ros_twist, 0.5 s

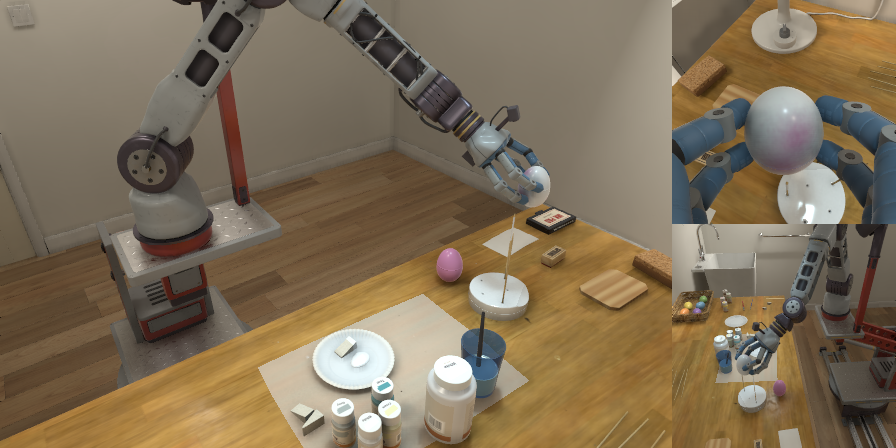R 775 574 1023, 71 38 -60, 47 -88 0, 42, tips 18 -29 146, 18 29 146, -18 30 146, -18 -30 146. Base. Camera 1319 -180 1460, -74 43 -51, 53 85 -5

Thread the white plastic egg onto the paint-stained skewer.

twist: {linear: {x: 0.016, y: 0.010, z: 0.003}, angular: {x: 0.00, y: 0.00, z: 0.00}}
gripper: {position: 0.028}
thumb: {thumb_x: 0.000, thumb_y: 0.000, thumb_z: 0.000}
index: {index_x: 0.000, index_y: 0.000, index_z: 0.000}
middle: {middle_x: 0.000, middle_y: 0.000, middle_z: 0.000}
ring: {ring_x: 0.000, ring_y: 0.000, ring_z: 0.000}
cmd_vel: {linear: {x: 0.000, y: 0.000}, angular: {z: 0.000}}
